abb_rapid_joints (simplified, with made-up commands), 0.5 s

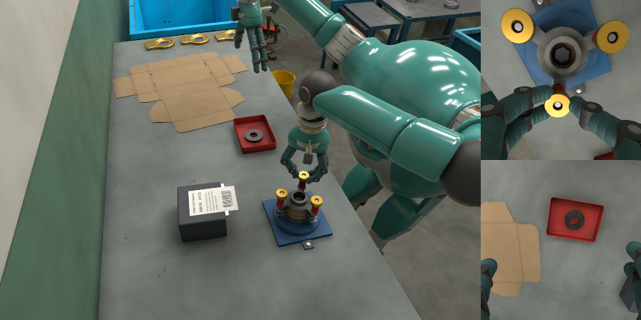R joints 150 87 -85 108 126 -109 -33, 400 -259 272, 0 0 -100, 0 100 0, 126, tips 0 -75 146, 12 74 147, -12 74 147. L joints 135 61 -85 115 -67 85 44, 416 79 120, 1 1 -100, 79 -61 0, 15, tips 0 16 145, 12 -16 146, -12 -18 146. Torso joints 386. Base. Camera 778 530 715, -29 -66 -70, -91 42 -1
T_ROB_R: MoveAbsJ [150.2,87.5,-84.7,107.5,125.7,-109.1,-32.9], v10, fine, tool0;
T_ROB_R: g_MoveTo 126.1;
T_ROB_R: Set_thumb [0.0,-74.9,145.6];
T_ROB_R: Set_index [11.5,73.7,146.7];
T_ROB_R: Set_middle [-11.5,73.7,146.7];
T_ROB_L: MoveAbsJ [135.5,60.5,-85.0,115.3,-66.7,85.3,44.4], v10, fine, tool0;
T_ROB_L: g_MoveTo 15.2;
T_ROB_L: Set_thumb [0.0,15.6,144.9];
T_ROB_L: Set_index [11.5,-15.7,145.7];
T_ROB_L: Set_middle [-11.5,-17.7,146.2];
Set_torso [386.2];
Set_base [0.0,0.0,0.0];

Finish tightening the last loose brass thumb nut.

T_ROB_R: MoveAbsJ [150.1,87.4,-84.8,107.5,125.7,-109.0,-32.9], v10, fine, tool0;
T_ROB_L: MoveAbsJ [130.9,60.0,-79.3,115.4,-68.6,88.4,-8.9], v50, fine, tool0;
T_ROB_L: g_MoveTo 0.3;
T_ROB_L: Set_thumb [0.0,-15.4,126.9];
T_ROB_L: Set_index [11.5,7.1,134.8];
T_ROB_L: Set_middle [-11.5,9.3,134.3];
Set_base [0.0,0.1,0.0];
